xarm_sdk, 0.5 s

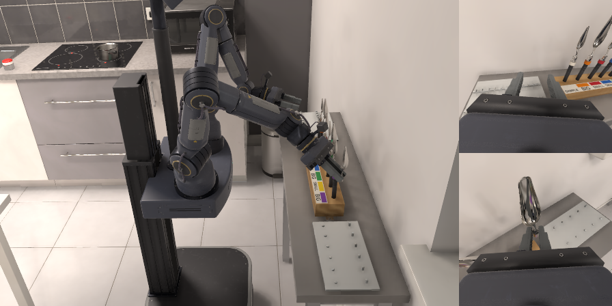R 526 -318 160, 69 -38 -62, -50 -87 -2, 13. L 444 223 143, 95 -24 -22, -25 -97 0, 50. Base. Camera 288 -1411 916, -7 85 -52, 100 5 -5
right.set_servo_cartesian([526.3, -317.6, 159.9, -178.3, -52.0, -31.3])
right.set_gripper_position(97)
left.set_servo_cartesian([444.0, 223.3, 143.5, -179.5, -77.6, -14.9])
left.set_gripper_position(390)
base.move(0.0, 0.0, 0.0)

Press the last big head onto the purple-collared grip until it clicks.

right.set_servo_cartesian([517.7, -279.2, 172.4, -177.5, -52.6, -32.0])
right.set_gripper_position(4)
left.set_servo_cartesian([444.3, 223.4, 143.3, -179.9, -77.6, -14.6])
